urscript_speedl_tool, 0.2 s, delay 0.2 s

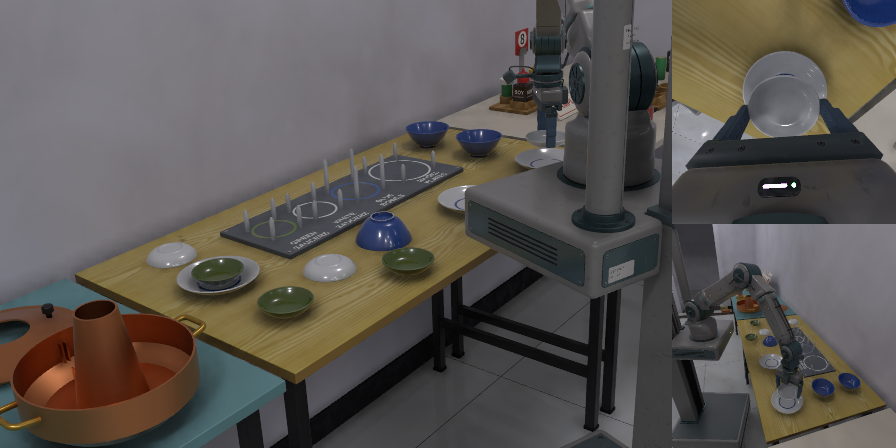R 449 600 1901, 0 100 0, 4 0 100, 99. Base. Camera 679, -3 38 92, 100 8 0

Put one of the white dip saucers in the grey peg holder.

speedl(in_tool([0.212, -0.079, -0.055, -0.01, 0.01, -0.34]), a=5)
rq_move(47)
set_base([0.000, 0.000, 0.00])
